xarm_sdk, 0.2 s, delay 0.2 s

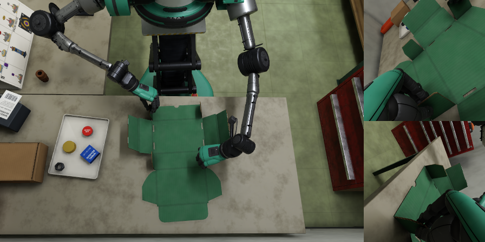R 390 -124 61, 44 0 -90, 1 100 0, 0, tips 15 38 125, 21 53 126, 4 53 126, -12 52 122, -28 53 110. L 620 91 57, 7 0 -100, 1 100 0, 0, tips 15 -38 125, 21 -53 126, 4 -53 126, -13 -51 122, -27 -54 109. Base. Camera 831 -54 1111, -33 5 -94, 7 100 3
right.set_servo_cartesian([390.2, -123.6, 60.8, 179.8, 26.2, 179.3])
right.set_gripper_position(0)
right.move_thumb(15.2, 37.8, 125.3)
right.move_index(21.4, 52.8, 126.3)
right.move_middle(3.6, 52.6, 126.3)
right.move_ring(-12.3, 51.8, 121.9)
right.move_little(-27.8, 53.1, 109.5)
left.set_servo_cartesian([619.8, 90.9, 57.0, -179.8, 4.0, 179.2])
left.set_gripper_position(0)
left.move_thumb(15.1, -38.2, 125.3)
left.move_index(21.3, -52.9, 126.3)
left.move_middle(3.9, -53.2, 126.2)
left.move_ring(-12.7, -50.7, 121.9)
left.move_little(-27.3, -53.8, 109.4)
base.move(0.0, 0.0, 0.0)

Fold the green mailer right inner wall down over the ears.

right.set_servo_cartesian([392.5, -123.7, 60.7, 180.0, 24.2, 179.3])
right.move_thumb(19.3, 73.3, 106.2)
right.move_index(19.3, 33.1, 116.4)
right.move_middle(5.1, 43.3, 119.7)
right.move_ring(-11.7, 43.5, 119.8)
right.move_little(-27.7, 48.8, 109.5)
left.set_servo_cartesian([618.9, 92.2, 56.5, -180.0, 6.0, 179.7])
left.move_thumb(20.0, -72.6, 106.6)
left.move_index(19.2, -34.4, 116.6)
left.move_middle(4.7, -42.0, 119.8)
left.move_ring(-12.7, -47.1, 121.8)
left.move_little(-27.2, -49.3, 109.3)
